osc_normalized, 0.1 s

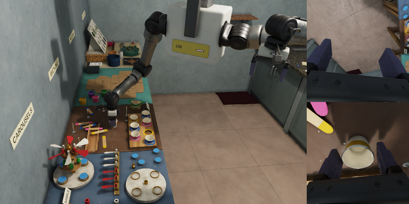R 263 -415 42, 0 0 -100, -82 -58 0, 68. L 368 402 627, 0 0 -100, 0 -100 0, 94. Base. Camera 1298 408 1000, -76 -39 -53, -47 88 3

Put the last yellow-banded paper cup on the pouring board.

[0.000, 0.000, 0.000, 0.000, 0.000, 0.000, -0.09, 0.000, 0.000, 0.000, 0.000, 0.000, 0.000, -1.00, 0.000, 0.000, 0.000]
